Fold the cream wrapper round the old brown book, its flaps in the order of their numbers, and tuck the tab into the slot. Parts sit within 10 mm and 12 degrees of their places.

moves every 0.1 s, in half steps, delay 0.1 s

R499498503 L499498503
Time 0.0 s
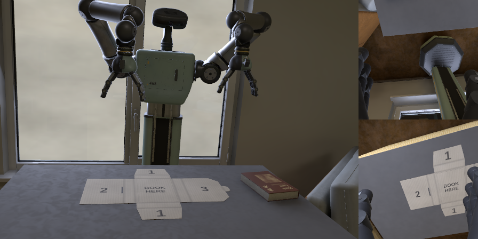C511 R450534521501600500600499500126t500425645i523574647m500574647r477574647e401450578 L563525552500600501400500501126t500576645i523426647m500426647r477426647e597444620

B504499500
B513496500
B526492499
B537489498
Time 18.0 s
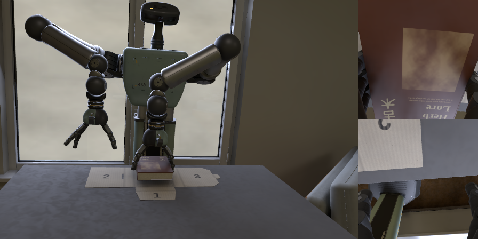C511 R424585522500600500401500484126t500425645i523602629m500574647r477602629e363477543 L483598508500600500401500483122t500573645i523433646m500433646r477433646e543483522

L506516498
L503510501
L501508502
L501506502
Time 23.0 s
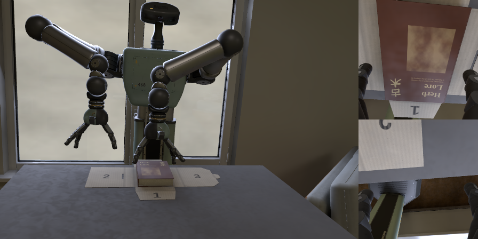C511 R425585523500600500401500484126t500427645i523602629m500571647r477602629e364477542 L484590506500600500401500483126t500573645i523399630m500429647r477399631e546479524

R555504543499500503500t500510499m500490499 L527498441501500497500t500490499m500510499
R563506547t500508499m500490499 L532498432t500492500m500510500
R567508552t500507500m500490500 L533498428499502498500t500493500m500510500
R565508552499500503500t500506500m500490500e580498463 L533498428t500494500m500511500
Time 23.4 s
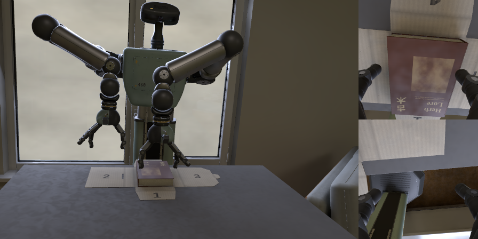C511 R436587531498600500401498484101t500439645i523602629m500558647r477602629e374476535 L489590493501600501401501483102t500562645i523399631m500442646r477399631e545480524

R565508552t500506500m500489500e590498466 L532498426499500496500t500493500m500511500
R567508554t500507500m500488500e589502470 L533498428t500493499m500511500e481526490
R567508554500500500500t500508500m500489500 L531498429t500492499m500505500e482532487
R565512552501500502500t500509500m500495500 L533500428499500498500t500492500m500505500e478538487
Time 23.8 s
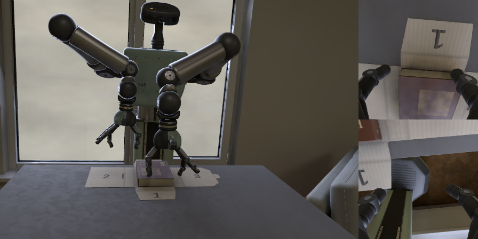C511 R450589542497600499401497484082t500445645i523602629m500545647r477602629e393476528 L496590476503600501401503484082t500554645i523399631m500455647r477399631e542483522

R559516548t500509500m500496500 L530506433499500496500t500491500e467540487
R544526537t500509500 L522520451t500498500m500501500e472546487
R528536524t500499500m500499500 L512532470t500495500i500500499m500512499r500500499e479548489
R513542512500500500500t500505500i500498502m500486498r500498502 L506542487t500502500i500498498m500501500r500498498e484542491
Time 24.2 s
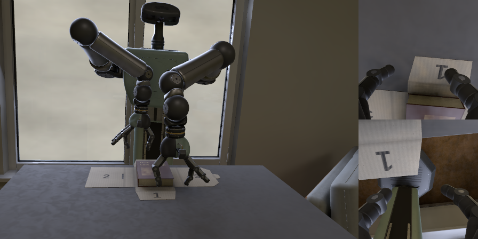C511 R463593552496600499401496484067t500455645i523602629m500539647r477602629e413479524 L502592462504600501401504484070t500547645i523399631m500459647r477399631e537491520

R502542506t500501500i500501500m500499500r500501500 L501542497t500498500i500498498r500498498e489536493
R499534503t500504499m500502500 L499532503t500499500m500497500
R499522503m500501500 L497520503t500495500i500496496m500498500r500496496
R498514501t500503500m500503500 L499512503t500496500
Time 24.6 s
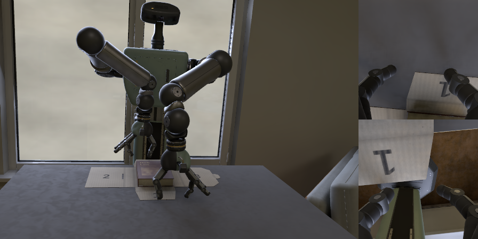C511 R464602554495600500401495484060t500457645i523603629m500535646r477603629e418487521 L503601460504600501401504484067t500546645i523401632m500461646r477400632e536498518

R498512501 L500510504
R501506502 L501506504r500497498
Rt500501500
Lt500498500
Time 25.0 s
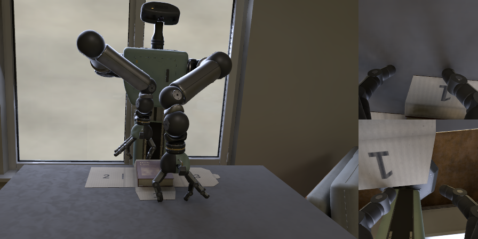C511 R464604554496600499401496484060t500460645i523601630m500537646r477601630e419489521 L502603460504600500401504484064t500543645i523400632m500461646r477400631e536500518

hold
hold
R498498501 L501504504
R496496500 L498504507t500498500
R495496498 L497504510
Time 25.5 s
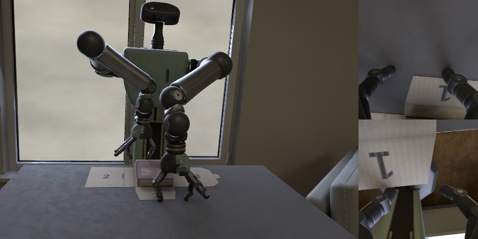C511 R464604554496600499401496484060t500460645i523601630m500537646r477601630e419489521 L502603460503600500401503484064t500542645i523400632m500461646r477398629e536500518

R498496494 L497504514t500498500
R499498492 L496504517
R502494493 L499500515t500499501
R501490497 L502496510
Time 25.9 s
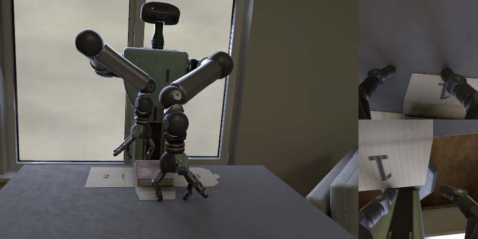C511 R464604552496600500401496484060t500460645i523601630m500537646r477601630e417488521 L501603461503600500401503483062t500541644i523400632m500461646r477398629e537499518

R500484496 L500488511
R502476495 L499478513
R503468490 L497470516
R503464486 L495466521
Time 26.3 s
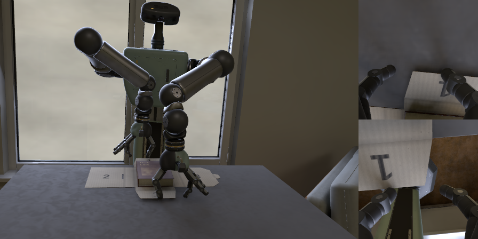C511 R464601552495600500402496483060t500460645i523601630m500537646r477601630e416486522 L502600461504600499402504483063t500542645i523400632m500461646r477398629e538497518

R505462479 L494464528
R505458473 L494460534
R506456466 L493460539
R507458461 L492458541t500500499
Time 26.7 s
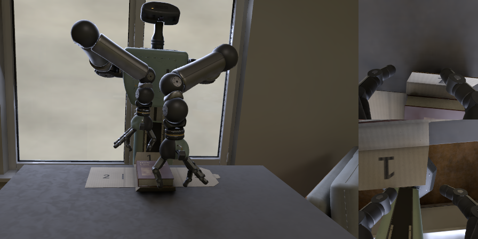C511 R464592548496600500402496483059t500460645i523601630m500537646r477601630e412479524 L501592465504600499402504483062t500541645i523400632m500461646r477398629e541491520

R507462457 L492462548
R508466452 L490464553
R507474450e489482511 L493474554
R506482448 L493482554t500501500
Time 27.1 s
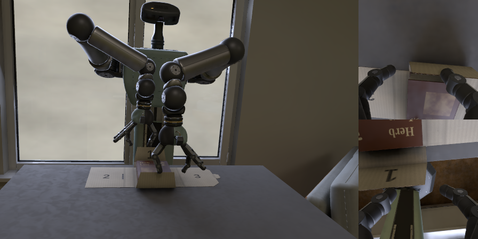C511 R466584539496600500401496484060t500460645i523601630m500537646r477601630e408474526 L499584475504600500401504484062t500541645i523400632m500461646r477398629e547485522

R502492448 L498492556
R497502452 L502502555
R494514455 L507514553
R491522459 L510522554
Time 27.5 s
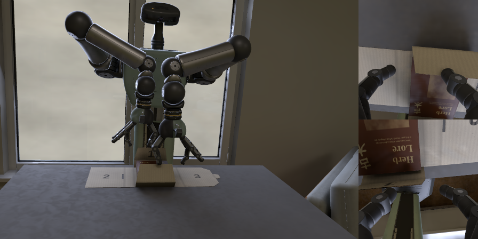C511 R466582527496600500401496484060t500460645i523601630m500537646r477601630e406473527 L499583487504600500401504484063t500542645i523400632m500461646r477398629e554483524

R489524466 L511526547
R490526474 L512526536e513510501
R491526482 L510526526
R491526488 L510526520
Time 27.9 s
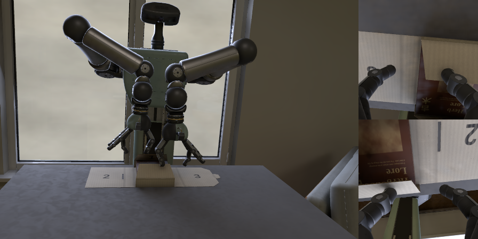C511 R464588519496600500401496484060t500460645i523601630m500537646r477601630e405477525 L502588496504600500401504484063t500542645i523400632m500461646r477398629e559485525

R493526494t500501500 L507528512
R496524500 L501524504t500500501
R499514503 L499514503
R499506503
